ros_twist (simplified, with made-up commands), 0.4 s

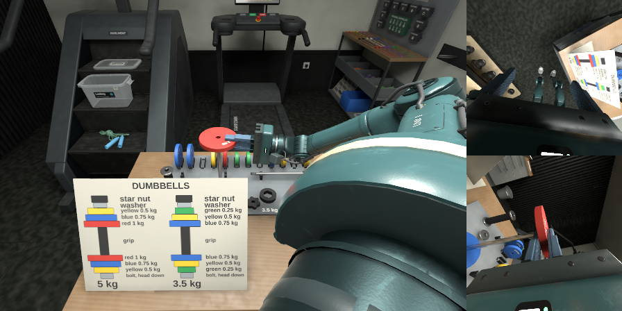R 454 -468 268, 85 53 1, -1 -1 100, 14. L 548 179 496, 0 0 -100, 0 -100 0, 110. Base. Head -49 39. Camera 87 -65 656, 51 -59 -63, -75 -66 0

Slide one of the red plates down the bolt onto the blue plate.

right_twist: {linear: {x: 0.001, y: 0.000, z: -0.105}, angular: {x: 0.00, y: 0.00, z: 0.00}}
right_gripper: {position: 0.000}
left_twist: {linear: {x: 0.000, y: 0.000, z: 0.000}, angular: {x: 0.00, y: 0.00, z: 0.00}}
left_gripper: {position: 0.110}
cmd_vel: {linear: {x: 0.000, y: 0.000}, angular: {z: 0.000}}
head: {pan: 0.00, tilt: 0.00}
